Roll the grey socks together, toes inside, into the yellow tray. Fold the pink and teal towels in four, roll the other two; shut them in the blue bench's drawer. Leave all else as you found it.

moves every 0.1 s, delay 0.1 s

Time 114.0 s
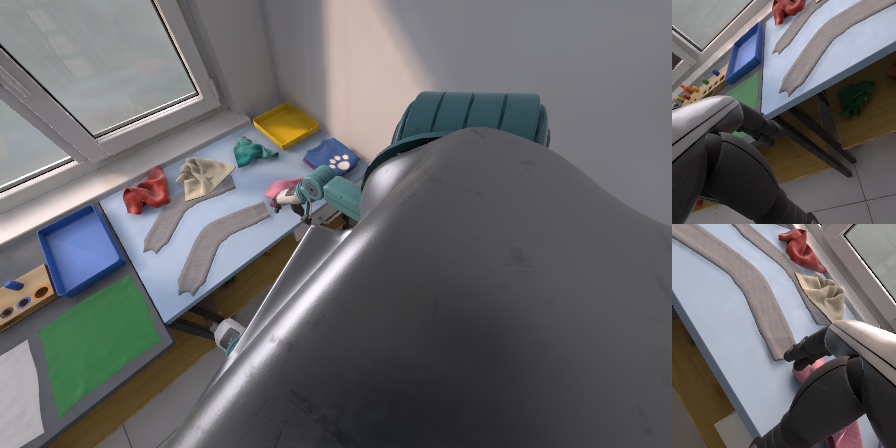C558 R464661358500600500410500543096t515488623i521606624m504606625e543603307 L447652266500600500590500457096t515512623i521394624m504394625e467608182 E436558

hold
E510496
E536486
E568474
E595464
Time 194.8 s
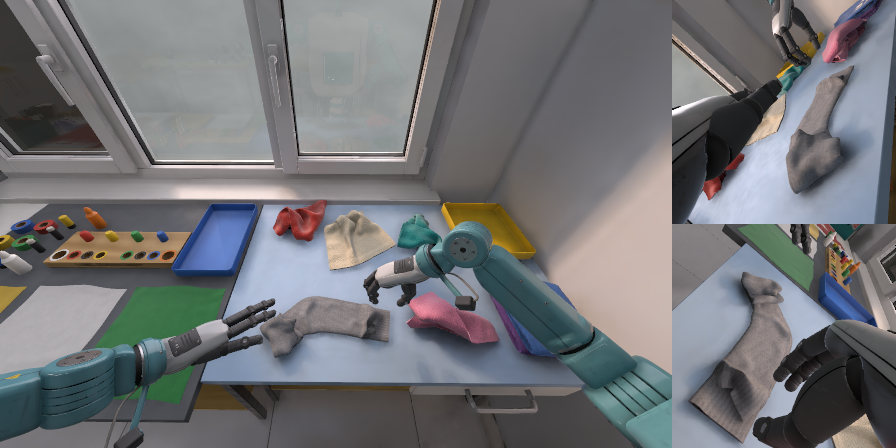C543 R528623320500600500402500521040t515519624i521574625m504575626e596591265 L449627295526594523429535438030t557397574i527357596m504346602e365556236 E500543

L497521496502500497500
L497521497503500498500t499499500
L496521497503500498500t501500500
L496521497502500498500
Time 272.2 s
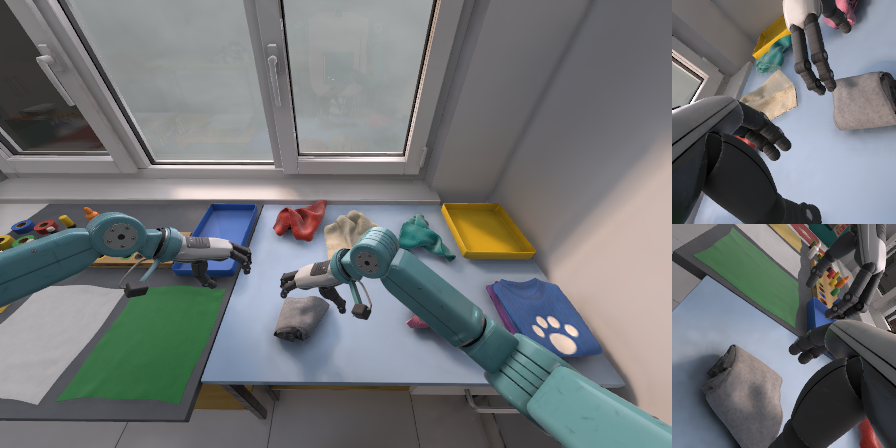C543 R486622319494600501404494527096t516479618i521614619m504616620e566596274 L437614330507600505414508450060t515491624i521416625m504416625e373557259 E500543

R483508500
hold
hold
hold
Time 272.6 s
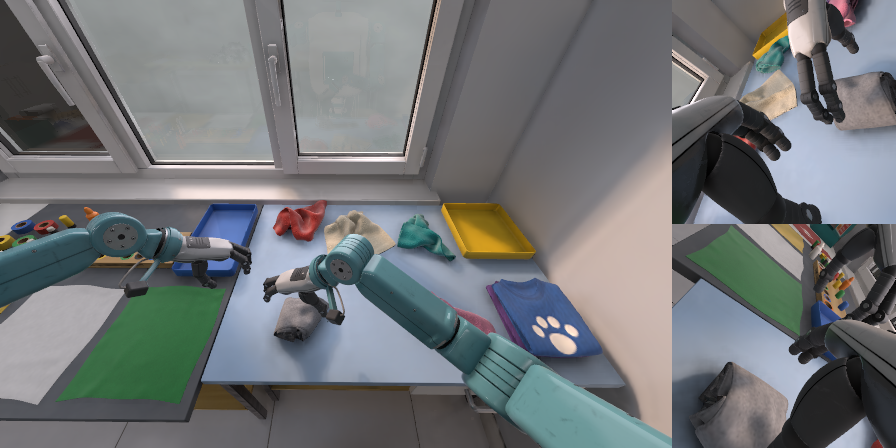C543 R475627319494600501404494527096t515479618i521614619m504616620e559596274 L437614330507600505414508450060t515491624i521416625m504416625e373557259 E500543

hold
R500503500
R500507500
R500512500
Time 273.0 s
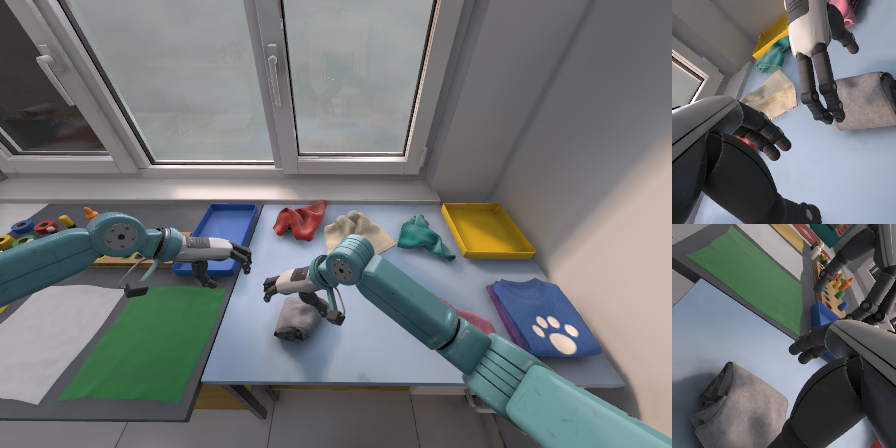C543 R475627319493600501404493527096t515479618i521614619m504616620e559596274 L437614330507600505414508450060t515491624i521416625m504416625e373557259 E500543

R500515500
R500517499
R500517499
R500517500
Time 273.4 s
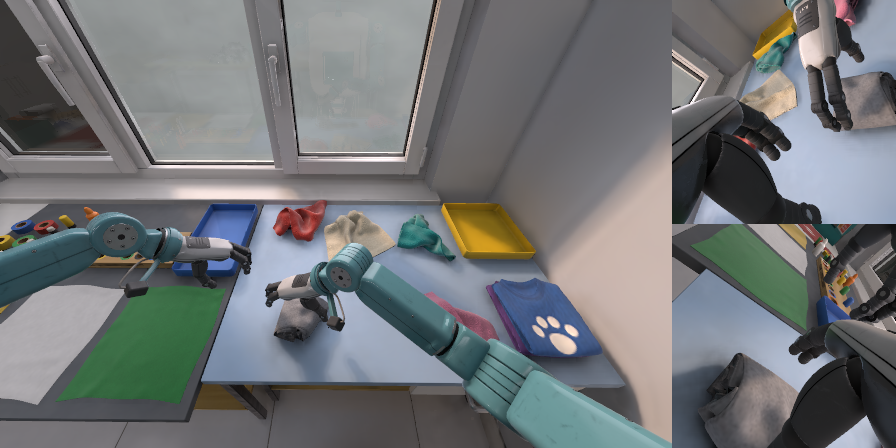C543 R475633319493600501404493527096t515479618i521614619m504616620e559598273 L437614330507600505414508450060t515491624i521416625m504416625e373557259 E500543

R500516500
R500513500
R500509500
R500505500
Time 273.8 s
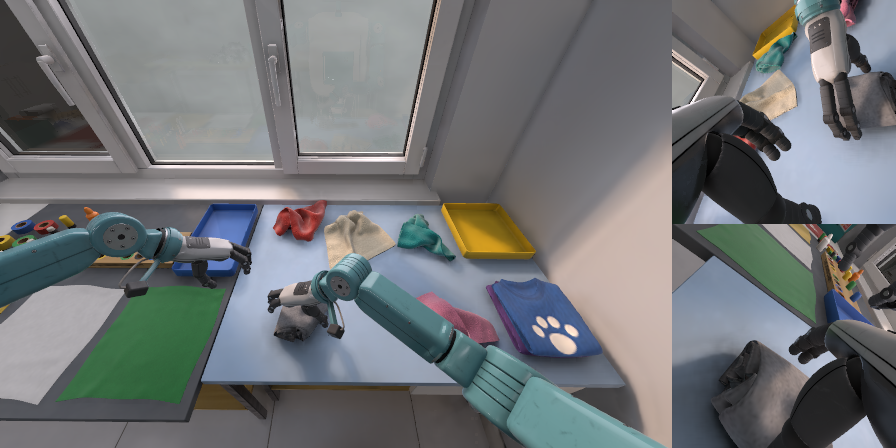C543 R475639319493600501404493527096t515479618i521614619m504616620e559599271 L437614330507600505414508450060t515491624i521416625m504416625e373557259 E500543

hold
hold
Rt500502501i500499501m500496502
Rt500508505i500493505m500490505
Rt500511506i500489506m500487505
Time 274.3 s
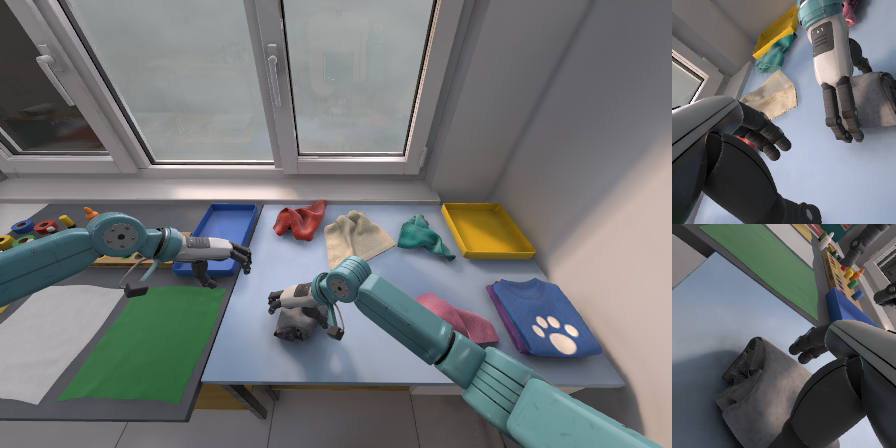C543 R475641319493600501404493527096t515479618i521614619m504615621e559599271 L437614330507600505414508450060t515491624i521416625m504416625e373557259 E500543

Rt500513505i500487505m500488503
Rt500514503i500487503m500489501
Rt500510501i500491501m500488500
Rt500505500i500490500m500489500
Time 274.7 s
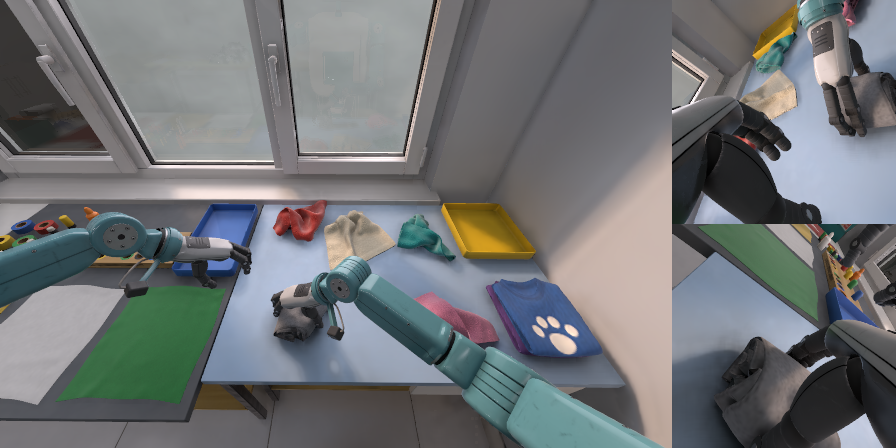C543 R475641319493600501404493527092t515493624i521600625m504600626e559599271 L437614330507600505414508450060t515491624i521416625m504416625e373557259 E500543

Rt500504500i500490500m500489500
Rt500509500i500490500m500488500
Rt500511500i500489500m500488500
Rt500510500i500490500m500488500
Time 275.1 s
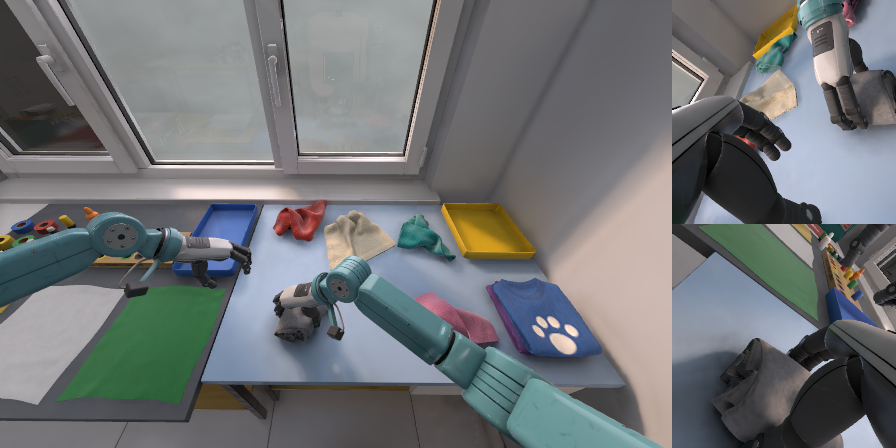C543 R475641319493600501404493527070t515501625i521587626m504585626e559599271 L437614330507600505414508450060t515491624i521416625m504416625e373557259 E500543

Rt500510500i500489500m500488500
Rt500510500i500488500m500494500
Rt500510500i500494500m500494500
Rt500510500i500495500
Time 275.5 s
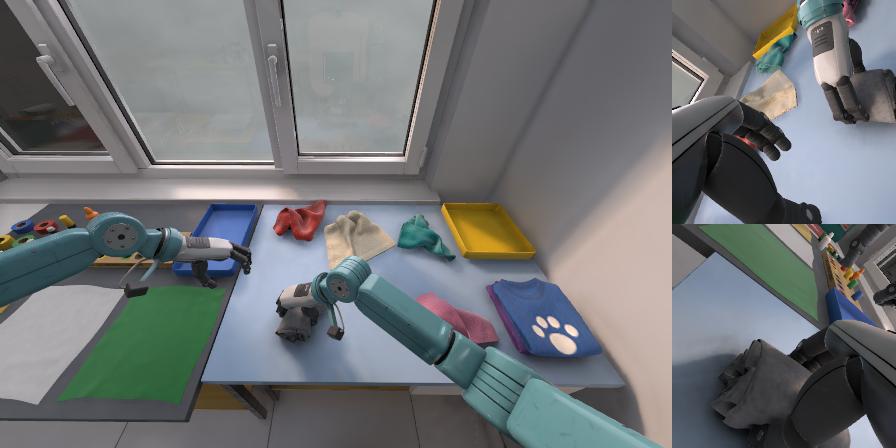C543 R475641319493600501404493527044t515514625i521574626m504572626e559599271 L437614330507600505414508450060t515491624i521416625m504416625e373557259 E500543

Rt500501499i500496499m500498499
Rt500504499i500492499m500496499
Rt500508498i500490498m500494498
Rt501511498i500491498m500494499
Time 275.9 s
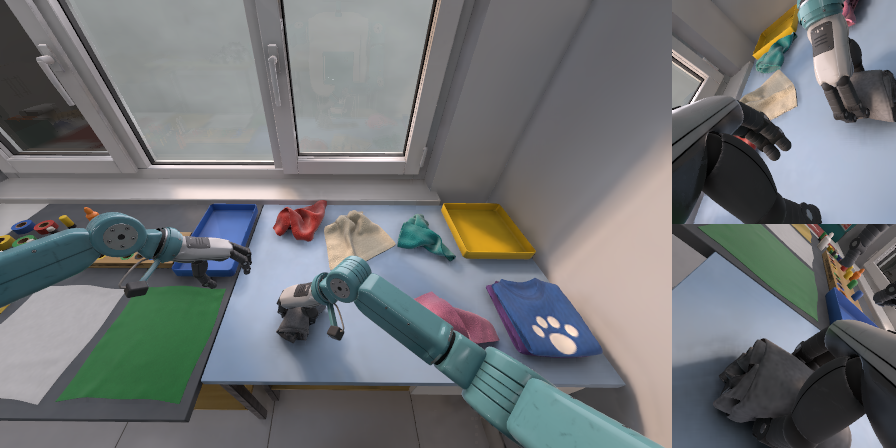C543 R475641319493600501404493527034t515519624i521568625m504569625e559599271 L437614330507600505414508450060t515491624i521416625m504416625e373557259 E500543

hold
Ri500495499m500497500
hold
Rt500503500i500497500
R500501500t500502500
Rt500501500i500498500
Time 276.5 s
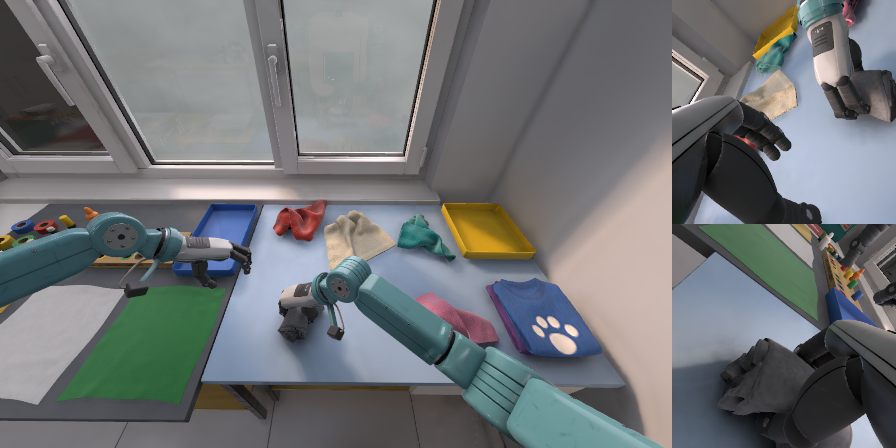C543 R475641319493600501404493527023t516524624i521561625m504563625e559599271 L437614330507600505414508450060t515491624i521416625m504416625e373557259 E500543

Rt500501500m500499500
Ri500499500
Rt500501500
Rt500501500
Rm500499500
Rt500501500
Rt500501500
hold
Rt500501500
hold
hold
hold
Ri500499500
R500501500
hold
hold
hold
hold
hold
hold
hold
hold
hold
hold
R500501500
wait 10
R500498500
R501496500
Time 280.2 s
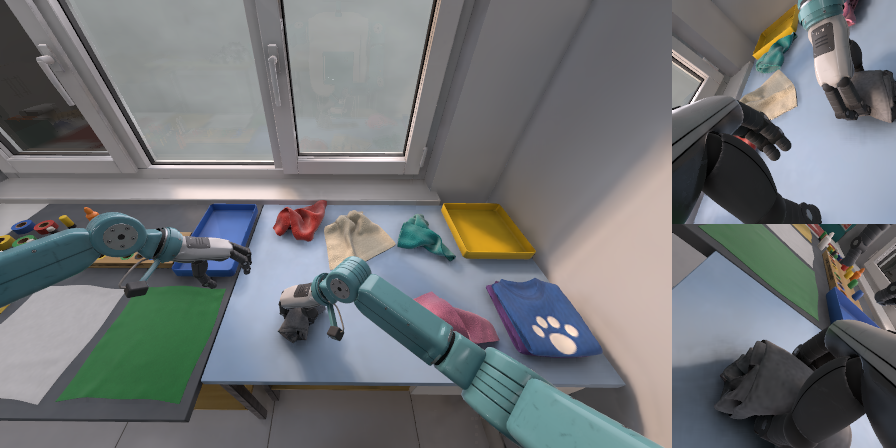C543 R475641319493600501404493527025t515522624i521562626m504563625e559599271 L437614330507600505414508450060t515491624i521416625m504416625e373557259 E500543

R501492500
R501490500
R502489500
R502488500
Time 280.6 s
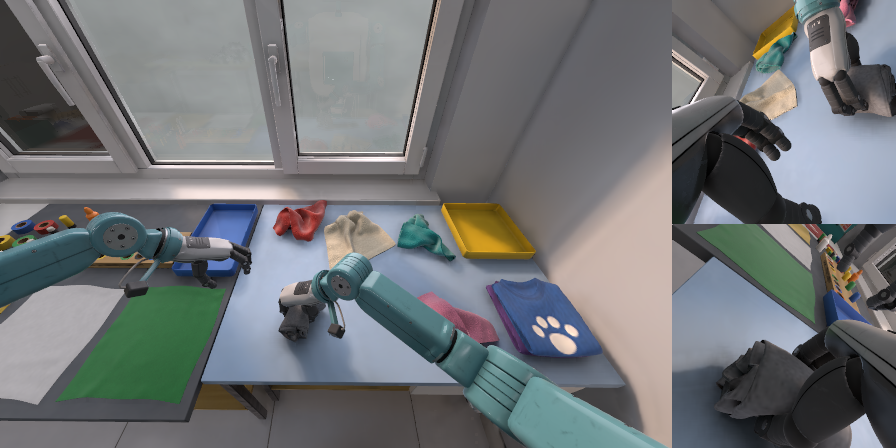C543 R476638319494600501404493527025t515522624i521562626m504563625e559599271 L437614330507600505414508450060t515491624i521416625m504416625e373557259 E500543

R501488501
R501489500
R501491500
R501493500
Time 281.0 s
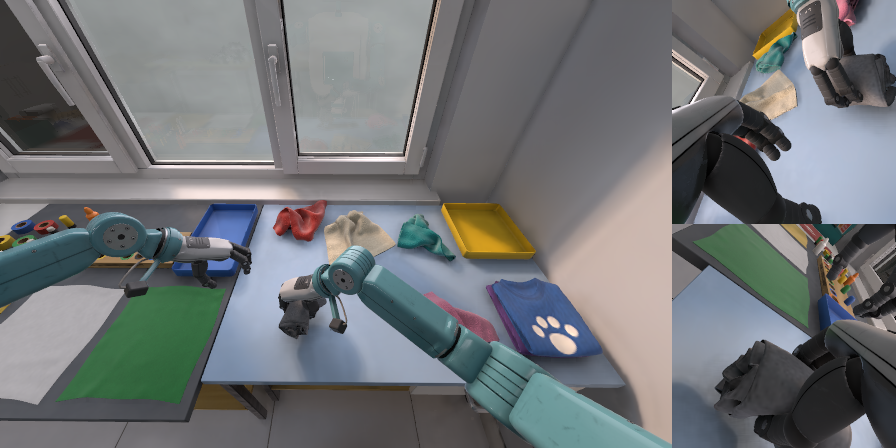C543 R476633319493600501404493527025t515522624i521562626m504563625e560598272 L437614330507600505414508450060t515491624i521416625m504416625e373557259 E500543

hold
hold
hold
hold
R505492501501503500500
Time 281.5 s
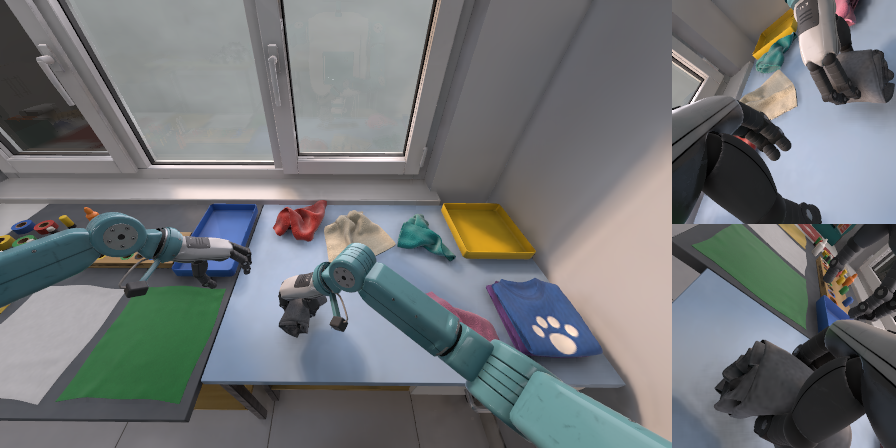C543 R477632319493600501404493527025t515522624i521562626m504563625e560598273 L437614330507600505414508450060t515491624i521416625m504416625e373557259 E500543

R511483502501505501500
R519475503500508501500
R527471505500511501500
R534474509501513501500
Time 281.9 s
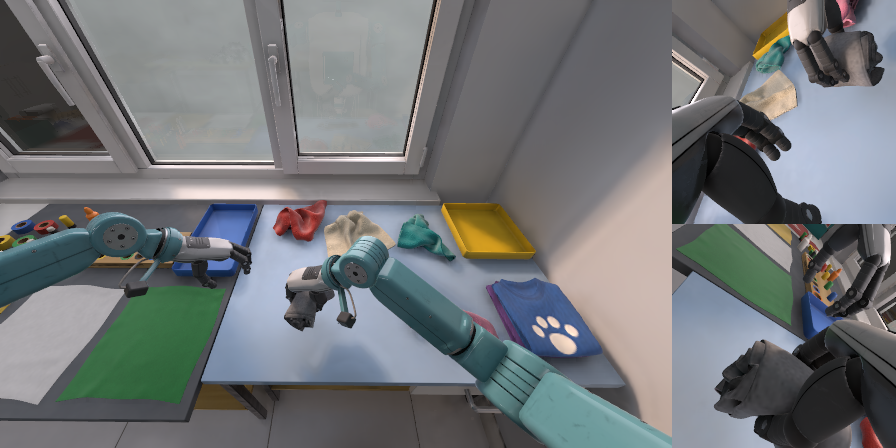C543 R482624320492600503407492535025t515522624i521562626m504563625e564598272 L437614330507600505414508450060t515491624i521416625m504416625e373557259 E500543

R538481511501514502500
R541488512501514502500
R543492512501514502500
R543495513502514501500
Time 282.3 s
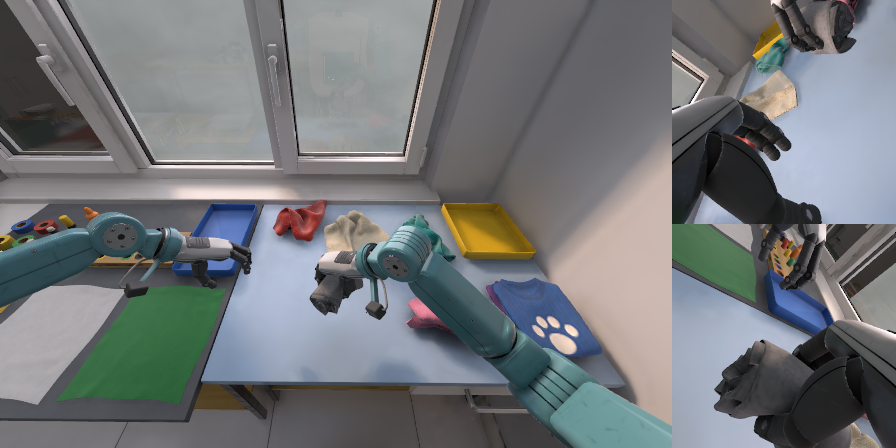C543 R496617324491599506415489551025t515522624i521562626m504563625e575598270 L437614330507600505414508450060t515491624i521416625m504416625e373557259 E500543

R543495514502514501500
R542495514502514501500
R542495513502514502500
R543495513502514502500
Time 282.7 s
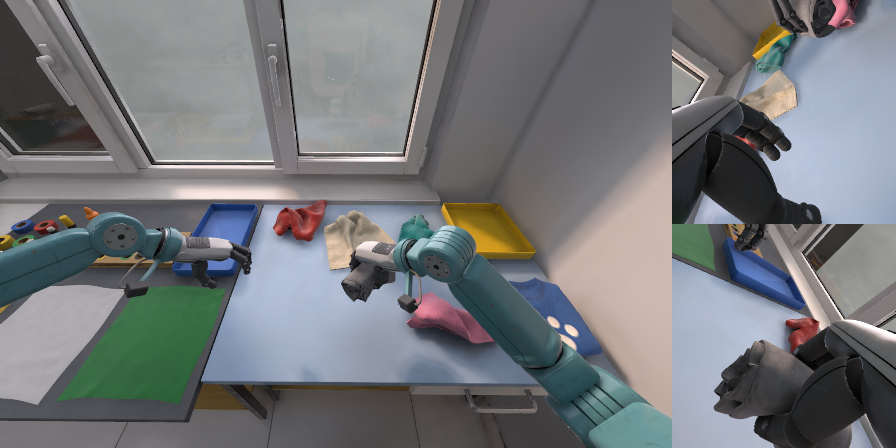C543 R517614330490599511429485569025t515522624i521562626m504562625e586598264 L437614330507600505414508450060t515491624i521416625m504416625e373557259 E500543

R543495514501514501500
R543495514501514501500
R542495514502514501500
R542496514502514501500
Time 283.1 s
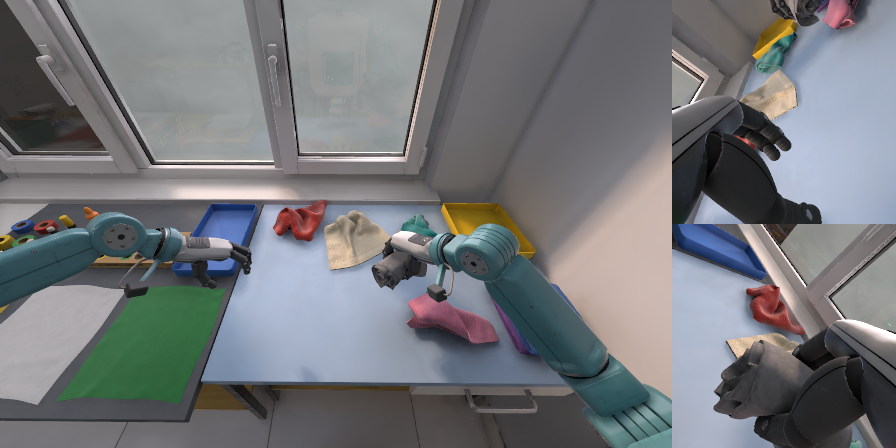C543 R535612336490598515445482582025t515522624i521562626m504562625e595596259 L437614330507600505414508450060t515491624i521416625m504416625e373557259 E500543

R542497515502514501500
R542499517502514501500
R541501519501514501500
R540501520501513500500
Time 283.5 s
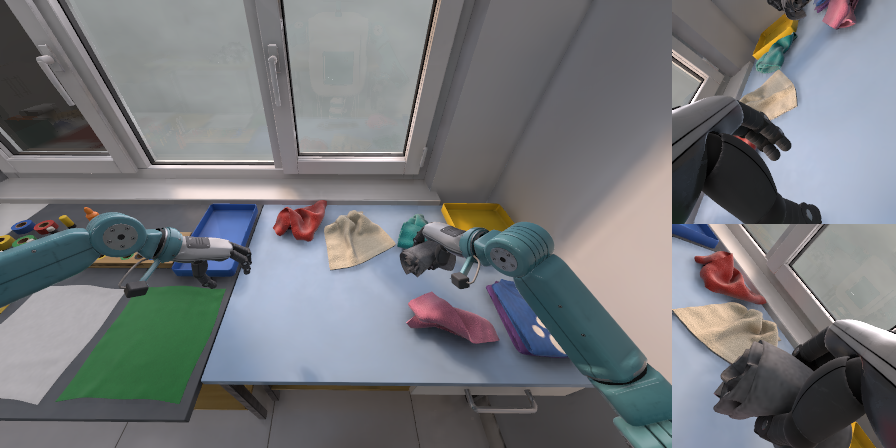C543 R553611343492598520463479591025t515522624i521562626m504562625e601594254 L437614330507600505414508450060t515491624i521416625m504416625e373557259 E500543

R539502520501513500500
R539502520502513500500
R540502521502513500500
R540502521501513499500
